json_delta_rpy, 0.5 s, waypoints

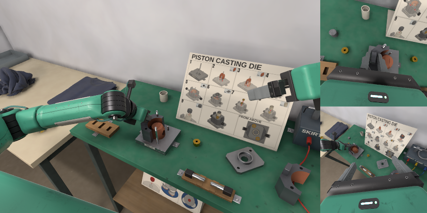R 473 -297 390, 65 39 -66, 52 -85 1, 110. L 631 102 101, 64 -14 -76, -21 -98 0, 23. Base. Camera 89 -202 622, 73 32 -61, 34 -94 -9

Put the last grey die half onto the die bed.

{"right": {"position": {"x": 5.2, "y": -8.9, "z": -21.3}, "rotation": {"roll": 0.4, "pitch": 4.7, "yaw": -3.8}, "grip": 0.67}, "left": {"position": {"x": -13.3, "y": 4.0, "z": 14.5}, "rotation": {"roll": 0.3, "pitch": -0.1, "yaw": 0.0}}}
